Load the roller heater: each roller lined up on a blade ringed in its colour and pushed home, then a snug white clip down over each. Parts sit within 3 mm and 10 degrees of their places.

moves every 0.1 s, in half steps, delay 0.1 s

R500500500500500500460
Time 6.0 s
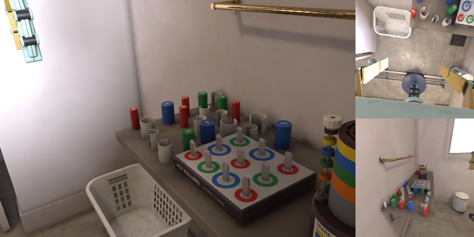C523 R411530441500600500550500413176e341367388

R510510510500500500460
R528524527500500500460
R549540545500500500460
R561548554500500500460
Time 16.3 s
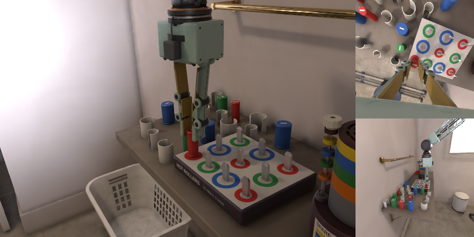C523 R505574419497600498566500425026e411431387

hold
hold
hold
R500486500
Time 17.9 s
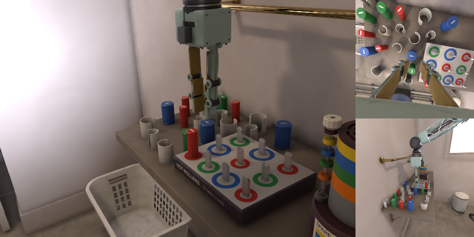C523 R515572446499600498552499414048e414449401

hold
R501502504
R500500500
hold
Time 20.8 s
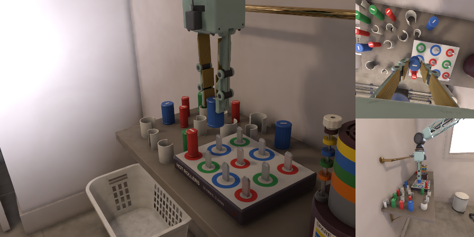C523 R520561429500600501552500415041e415440389

R503516485
R501506496
hold
hold
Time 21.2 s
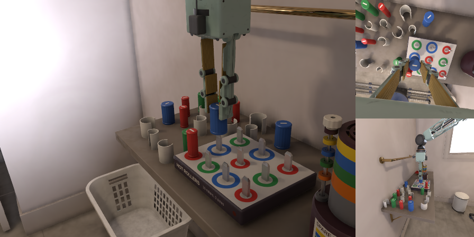C523 R521563424500600500552500415041e416440387

R500506500
R500514500
R500522500
R500526500
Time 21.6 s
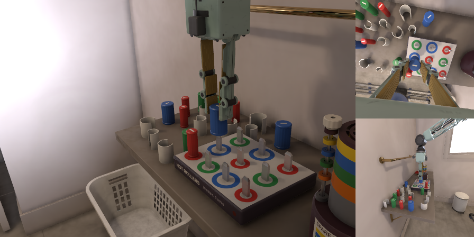C523 R521564424500600500552500415041e416440387

R500534500
R500542498
R500540500
R500528500
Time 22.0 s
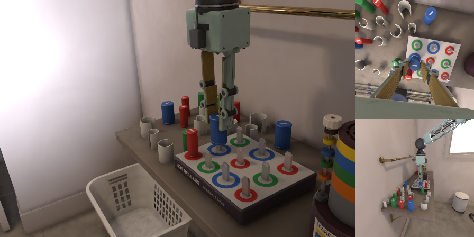C523 R521572424500600500552500415041e417444388

R500518500
R500514498
hold
hold
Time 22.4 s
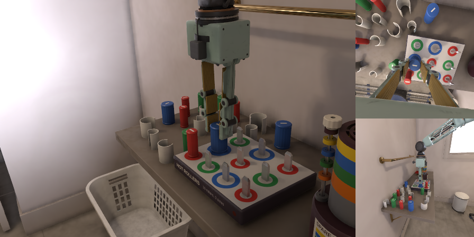C523 R521576424500600500552500415041e418446388

R500504500500500500510
R500504500500500500509
hold
hold
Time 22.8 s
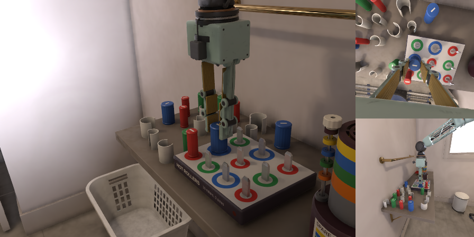C523 R521576424500600500552500415041e418446388

hold
hold
hold
hold
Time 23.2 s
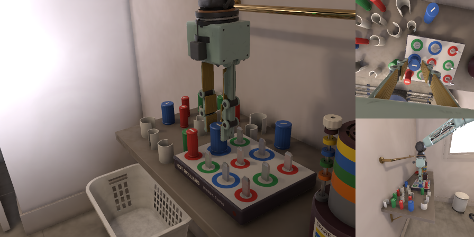C523 R521576424500600500552500415050e418446388

R498484500
R500458500502498498500
R498428502503496495500
R498408509505494493500
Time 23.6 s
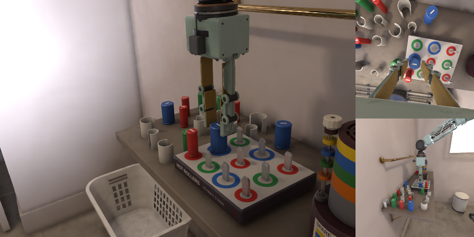C523 R521571424501600501553500415050e417443387

R491412526505492493500
R486428548505490493500
R483460573507490492500
R481492590507490492500
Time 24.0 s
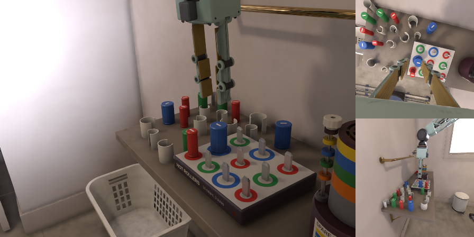C523 R519555431507600505558500419050e410430388

R483514602507490492496
R486522603507490492500
R488520603508490492500
R490516605510490492500
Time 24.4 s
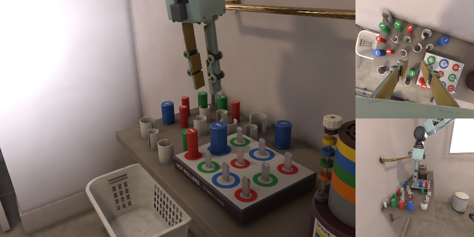C523 R516557452512599509564499423046e406430397

R492518604510490492500
R492520604510490492500
R494520604510490490500
R496518605510492492500
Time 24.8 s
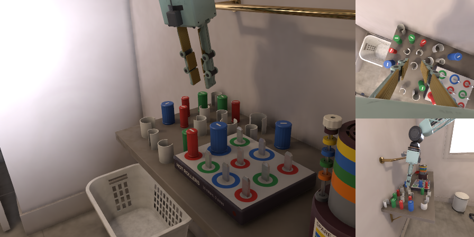C523 R515561474516598515569500428046e405436407

R498518605510492492500
R502518604510490492500
R503522598510490492500
R507530590510492492500
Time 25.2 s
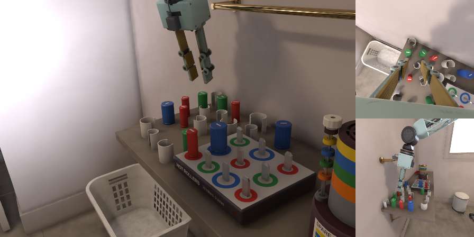C523 R515564496520596521574499432046e404445417

R507538568511494494500
R507540540509494494500
R506530517
R501516506
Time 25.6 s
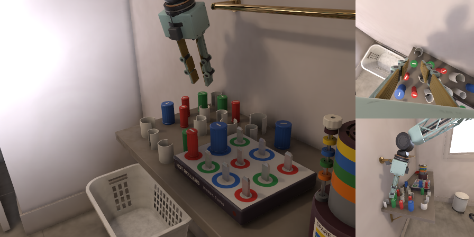C523 R517572508522594526577499436046e404456424

hold
hold
R502500498502500500500
hold
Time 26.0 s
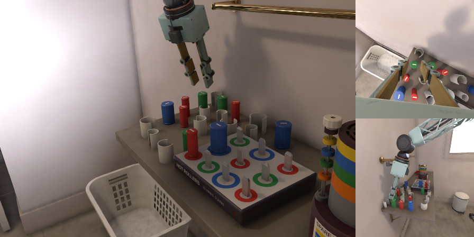C523 R517573508523594527577500436046e404456424

hold
R500538500
R500570500
R500574502
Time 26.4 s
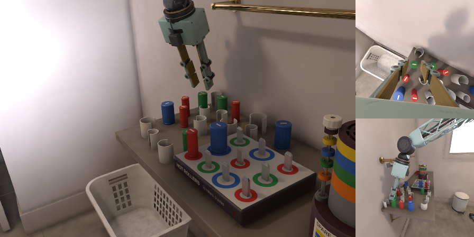C523 R517577508523593527577500436046e405456423

R500542500
R500514500
hold
hold
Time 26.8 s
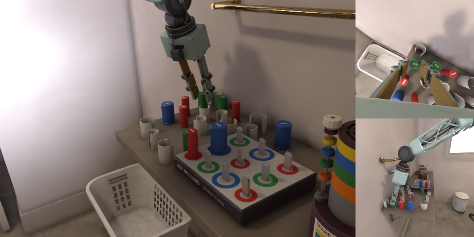C523 R517586508523593527577500436046e406462424

R500498500500500500460
R500500500500500500460
R500500500500500500460
R500498500500500500460
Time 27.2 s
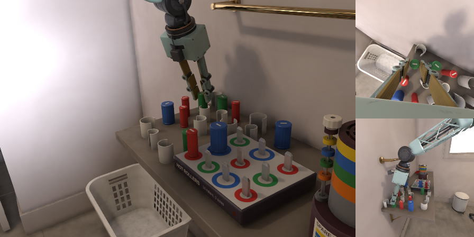C523 R517586508523593528577500436034e406463424

hold
hold
R500494498
R499470496500502500500
R499440486500504500500
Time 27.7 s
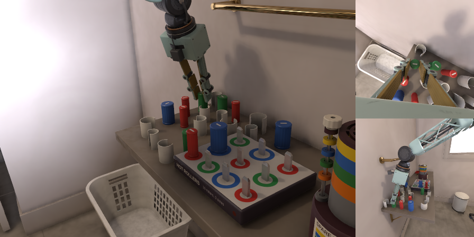C523 R517586508523593528577500436033e406462424

R498420462500506500500
R498420437498508500500
R500430414498508502500
R499444400498510502500
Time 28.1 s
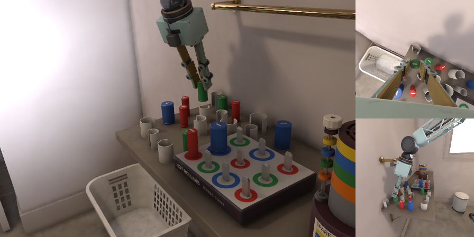C523 R516572501526593527574499433033e403447419

R499460392499510504500
R498468390498510502500
R498476388497508503500
R498482386497508503500
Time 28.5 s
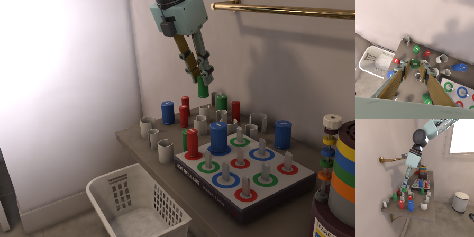C523 R515562479527592526569500428033e400428407

R498484386497510503500
R498486386497510503500
R498488386497510503500
R500490385497510503500
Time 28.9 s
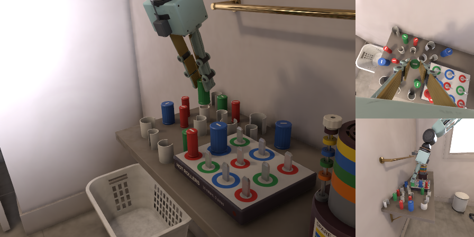C523 R514558456529593524564500423033e399416394

R499490384497510503500
R500490385497510503500
R498494386497510503500
R498500388498510502500
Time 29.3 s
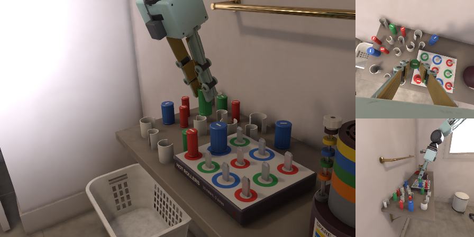C523 R513556431530593522559500419033e397408381

R499512394498508502500
R500522406498508502500
R500536436496508501500
R498540464
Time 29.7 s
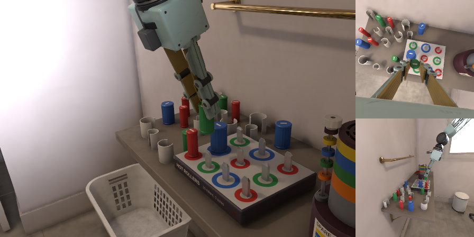C523 R512558410530593521554501416033e397404369

R499528488
R500510498498502500500
hold
hold
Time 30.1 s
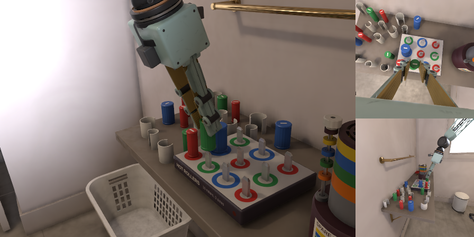C523 R511563405531593518551500414033e399406368

hold
hold
R500508500
R500514500
R500522500
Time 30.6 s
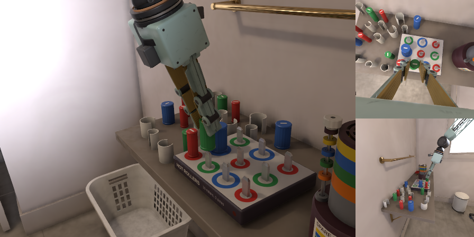C523 R511564405531593518551500414033e400406368

R500526500
R500534500
R500540500
R500536500
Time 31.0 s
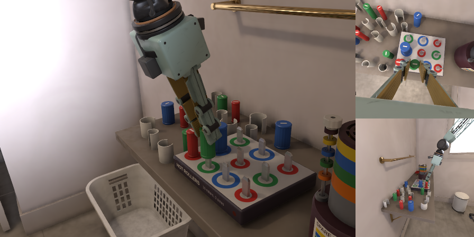C523 R511569405530594518551500414033e402409369

R498530500
R498520498
R500514500
hold
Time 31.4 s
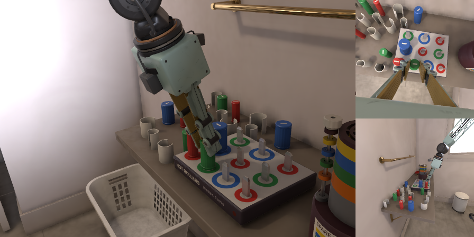C523 R511576405531593518551500414033e404413370

hold
R500506500500500500510
R500506500500500500509
hold
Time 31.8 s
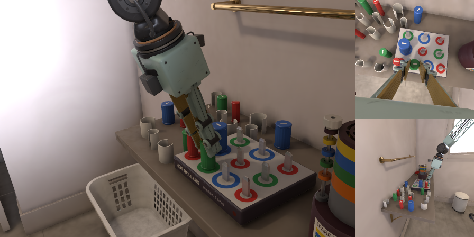C523 R511576405531593518551500414033e405413370

hold
R498482500
R500456500
R501424504502500498500
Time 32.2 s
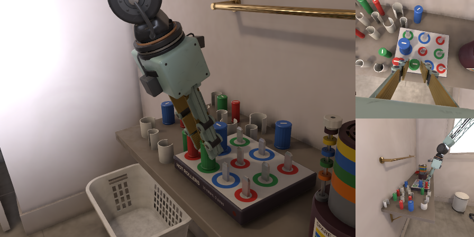C523 R511576405531593518551500414042e404413370

R502404510
R504410530502500498500
R511432559502500498500
R517468586502500498500
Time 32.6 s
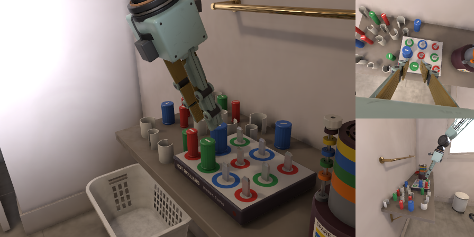C523 R512558407533592519551500414042e397403369

R520502600503500497500
R521522606503500495504
R522526608503500493500
R520526608505500493500
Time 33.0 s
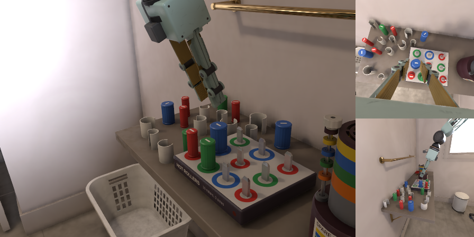C523 R516556427534592520551500414042e397407379

R520526608
R520528608505500495500
R520526608505500493500
R520526608505500493500
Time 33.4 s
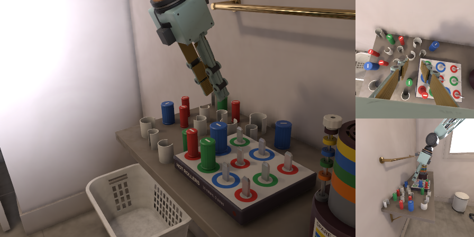C523 R521561449536591521550500414046e401418392

R520526608507500492500
R520528608
R520526608507500492500
R519526606505500493500
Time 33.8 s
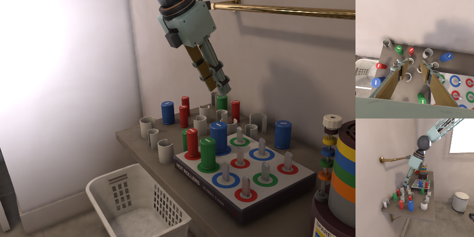C523 R526566471539589523550500414046e403431405

R518524601505500493500
R516520584505500493500
R514518564
R509510541505498495500
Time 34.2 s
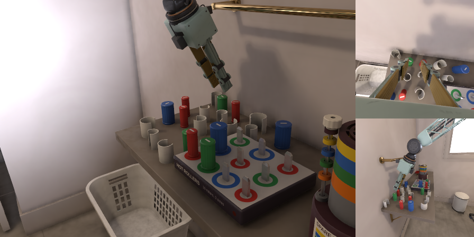C523 R530571491541588523550499413046e404445416

R504506520
hold
hold
hold
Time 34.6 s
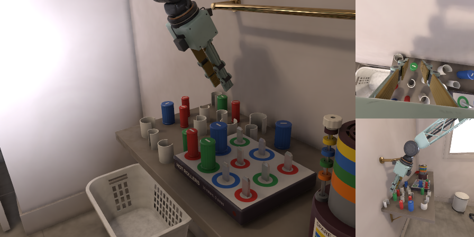C523 R531572497543587525550500414046e404449419

hold
R500538500
R500574500
R500580502
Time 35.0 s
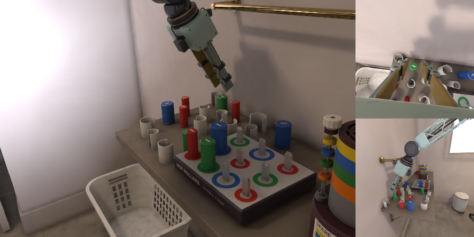C523 R531574497543587525551500414046e405450419

R500548500
R498514500
hold
hold
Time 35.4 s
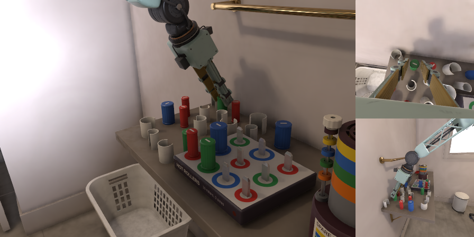C523 R532585497543587525551500414046e407456420

R500498500500500500460
R502500500500500500460
R500500500500500500460
R500500500500500500464
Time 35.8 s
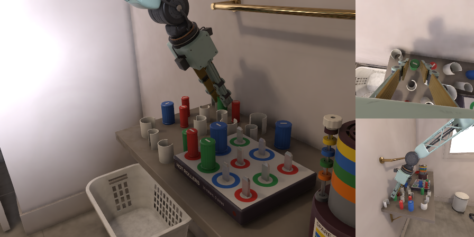C523 R531586497543587525551500414036e407457420

R500496500
R500472498500498500500
R500440492500496500500
R501414475500494500500
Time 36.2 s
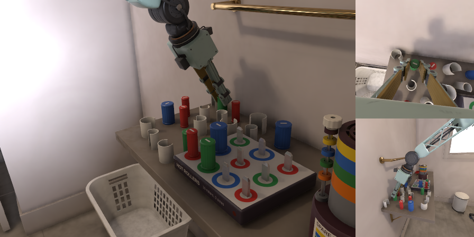C523 R531584497543586526551500414033e406455420

R502408454500490502500
R505422429498490502500
R507438410498490502500
R508460398500488502500
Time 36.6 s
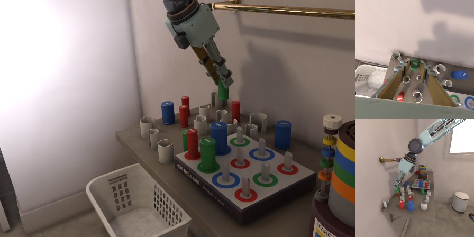C523 R532566488543586528556499417033e404440412

R509474390500488502500
R509488390499490504500
R508498388499490504500
R508502388498490502500
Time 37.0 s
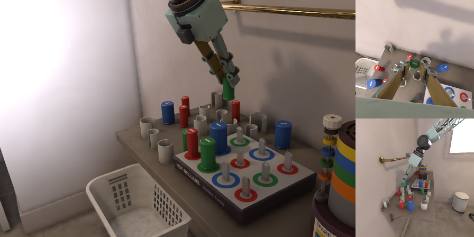C523 R533560466540586532562500422033e405428397

R508504388498490502500
R508506394498490502500
R505508403498490502500
R506514425
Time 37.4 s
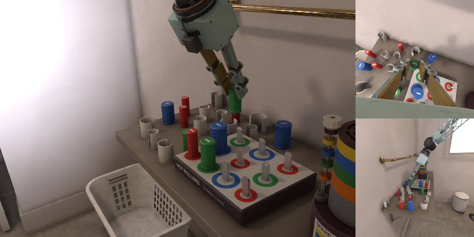C523 R533561443537586534568500426033e408423382

R503516448498496500500
R502510473498498500500
hold
hold
